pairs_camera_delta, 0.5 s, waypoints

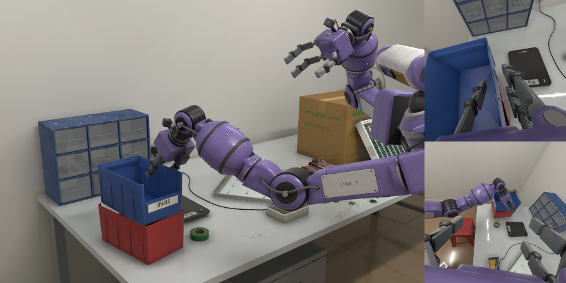R 272 -210 1346, -76 63 -16, -42 -28 86, 128. L -171 92 1391, -45 61 65, 73 -17 66, 42. Camera 687, 0 -96 -27

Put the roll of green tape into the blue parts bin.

R: position x=-31 y=+55 z=+42 rotation rx=+0.7 ry=+1.1 rz=-0.9 grip=-39 | L: position x=+31 y=-39 z=-47 rotation rx=-0.1 ry=+0.1 rz=+0.4
